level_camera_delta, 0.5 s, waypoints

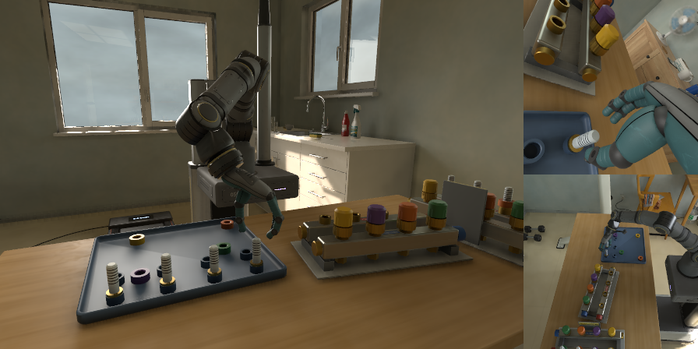R -9 215 527, 0 100 0, 93 0 -36, 43, tips 13 11 105, 20 67 106, 5 67 106. Base. Camera 307, 0 21 98, 100 0 0

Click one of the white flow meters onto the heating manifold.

R500503500500499500501t500500500i500500500m501500500 B500500500
